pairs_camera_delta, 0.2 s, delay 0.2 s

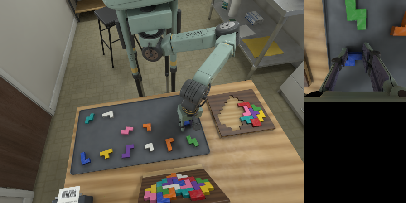R 158 104 727, 9 55 83, -97 24 -5, 35. Base. Camera 704, -10 -55 -83

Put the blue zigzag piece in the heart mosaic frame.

position x=+0 y=-2 z=-3 grip=-8 | base forward=+0 left=+0 turn_left=+0.0
